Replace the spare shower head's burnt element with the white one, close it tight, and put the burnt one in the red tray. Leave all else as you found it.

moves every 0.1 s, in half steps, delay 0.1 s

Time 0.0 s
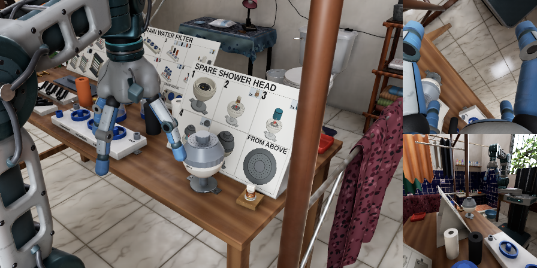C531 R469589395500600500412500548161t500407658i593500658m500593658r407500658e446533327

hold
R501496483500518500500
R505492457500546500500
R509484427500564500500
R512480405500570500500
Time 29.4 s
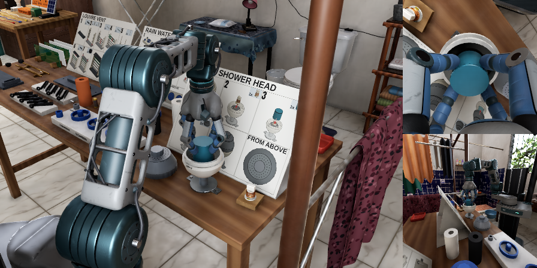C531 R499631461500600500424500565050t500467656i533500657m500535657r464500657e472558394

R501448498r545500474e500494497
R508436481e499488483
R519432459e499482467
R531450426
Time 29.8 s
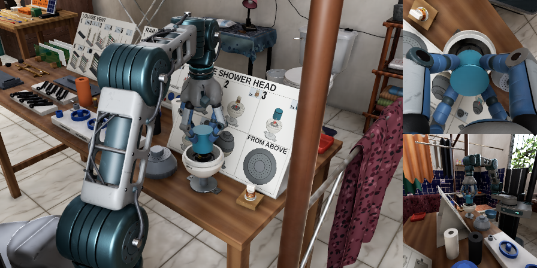C531 R500622460500600500424500565050t500467656i533500657m500535657r464500657e472556393

R539478407
R545498397
R546506395
R540530406
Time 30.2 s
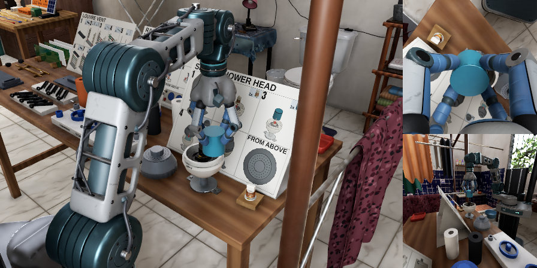C531 R509616439500600500424500565050t500467656i533500657m500535657r464500657e470551376

R534558422
R521584453
R508602481i459500476m499456474e503516500
R500608497e508524515
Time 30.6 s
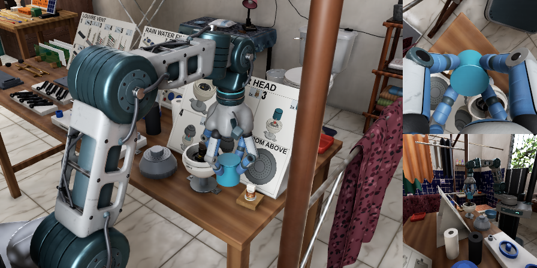C531 R515629425500600500424500565050t500467656i533500657m500535657r464500657e469552371

R498604499
R500588500
R499570502m499456473r545501473
R499546502m499456473
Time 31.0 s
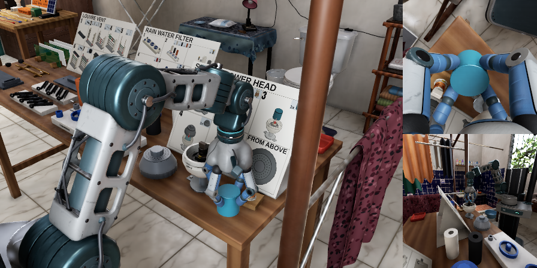C531 R515650425500600500424500565050t500467656i533500657m500535657r464500657e472557375

R500528500t500528487i459501476m499456474
R500514500i459501476m499456474r545501473
Ri459501476m498456474r545501473
Ri459501476m498456474
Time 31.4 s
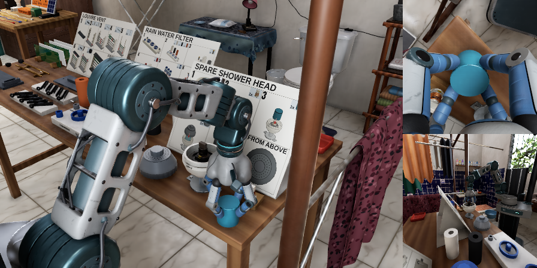C531 R515655425500600500424500565050t500467656i533500657m500535657r464500657e473557376

Rm498456473r545501473
Rt500524489i464501481m498461479r539501479
Rt500510497i484500494m499482494r518500494
R500500500t500499500i501500500m500501500r499500500
R500498500t500497500i503500500m500503500r497500500
Rt500496500i504500500m500504500r496500500
R502478501t500494500i507500500m500506500r495500500
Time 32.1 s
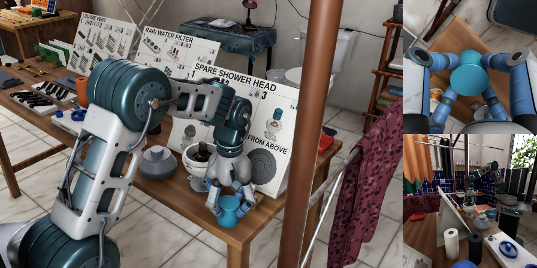C531 R515655425500600500424500565056t500464657i536500657m500538657r461500658e473557376

R499452502t500494500
R499424502m500502500r498500500
R499406502t500499501
R498396509
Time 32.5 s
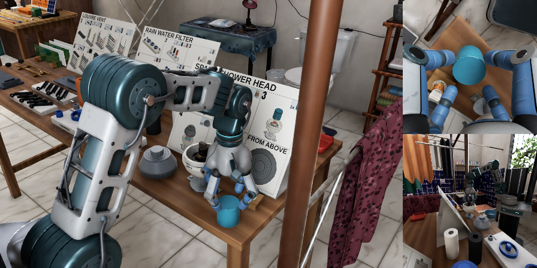C531 R515643425501600500424500565066t500458657i542500657m500543658r457500658e470553372

R490394521e490492497
R480414549
R467442577
R459472599
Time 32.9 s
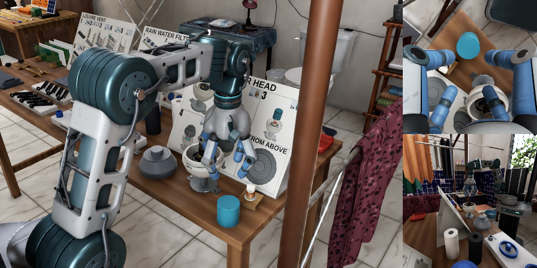C531 R512624432501600501424500565066t500458658i542500657m500543658r457500658e469552375

R455490606
R456500599
R462504588
R472512568
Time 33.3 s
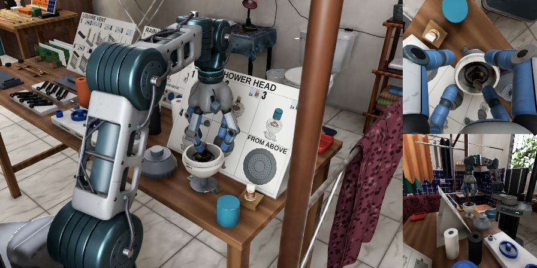C531 R504621451500600500424500565066t500458658i542500657m500543658r457500658e471554386

R481518544
R491514524
hold
hold
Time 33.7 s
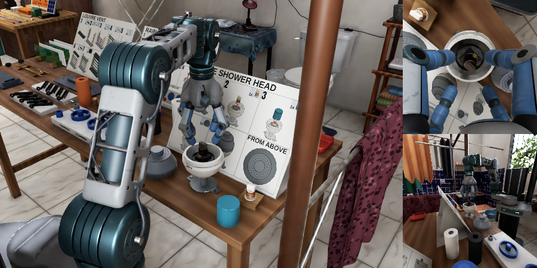C531 R499624461500600500424500565066t500458658i542500657m500543658r457500658e472556395

hold
R498522499t500510500i491500500m500490500r510500500
R498542499t500513500i489500500m500488500r513500500e498512499
R500540500t500513500i489500500m500488500r513500500
